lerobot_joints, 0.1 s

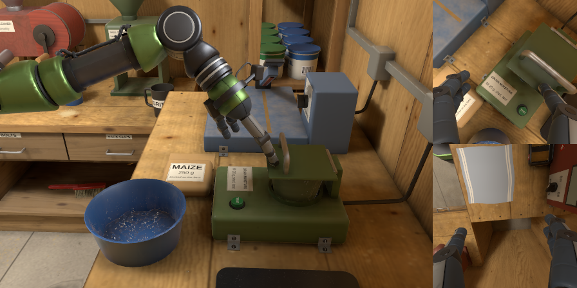R joints 42 64 22 -28 -115 -47, 528 -682 1086, 0 0 -100, 100 0 0, 126, tips 0 -75 146, 12 74 147, -12 74 147. L joints 15 8 99 31 -72 101, 617 325 1002, 35 24 -90, 58 -82 1, 116, tips 0 67 145, 12 -66 147, -12 -66 146. Torso joints 761. Camera 590 -293 1350, -5 87 -49, 100 5 -1
{"right_j1.pos": 41.7, "right_j2.pos": 63.8, "right_j3.pos": 22.5, "right_j4.pos": -28.2, "right_j5.pos": -115.4, "right_j6.pos": -47.3, "right_grip.pos": 100, "right_thumb_x.pos": 0.0, "right_thumb_y.pos": -74.8, "right_thumb_z.pos": 145.6, "right_index_x.pos": 11.5, "right_index_y.pos": 73.6, "right_index_z.pos": 146.7, "right_middle_x.pos": -11.5, "right_middle_y.pos": 73.6, "right_middle_z.pos": 146.7, "left_j1.pos": 14.8, "left_j2.pos": 8.2, "left_j3.pos": 99.4, "left_j4.pos": 31.3, "left_j5.pos": -72.4, "left_j6.pos": 101.1, "left_grip.pos": 92, "left_thumb_x.pos": 0.0, "left_thumb_y.pos": 67.4, "left_thumb_z.pos": 145.4, "left_index_x.pos": 11.5, "left_index_y.pos": -65.8, "left_index_z.pos": 146.9, "left_middle_x.pos": -11.5, "left_middle_y.pos": -66.2, "left_middle_z.pos": 146.4, "t1.pos": 760.8}

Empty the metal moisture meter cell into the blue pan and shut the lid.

{"right_j1.pos": 41.7, "right_j2.pos": 63.7, "right_j3.pos": 22.7, "right_j4.pos": -28.3, "right_j5.pos": -115.5, "right_j6.pos": -47.4, "right_grip.pos": 100, "right_thumb_x.pos": 0.0, "right_thumb_y.pos": -74.8, "right_thumb_z.pos": 145.6, "right_index_x.pos": 11.5, "right_index_y.pos": 73.6, "right_index_z.pos": 146.8, "right_middle_x.pos": -11.5, "right_middle_y.pos": 73.6, "right_middle_z.pos": 146.8, "left_j1.pos": 14.4, "left_j2.pos": 6.9, "left_j3.pos": 104.0, "left_j4.pos": 30.1, "left_j5.pos": -75.6, "left_j6.pos": 103.1, "left_grip.pos": 96, "left_thumb_x.pos": 0.0, "left_thumb_y.pos": 71.4, "left_thumb_z.pos": 145.4, "left_index_x.pos": 11.5, "left_index_y.pos": -70.8, "left_index_z.pos": 146.9, "left_middle_x.pos": -11.5, "left_middle_y.pos": -70.2, "left_middle_z.pos": 146.4, "t1.pos": 760.7}
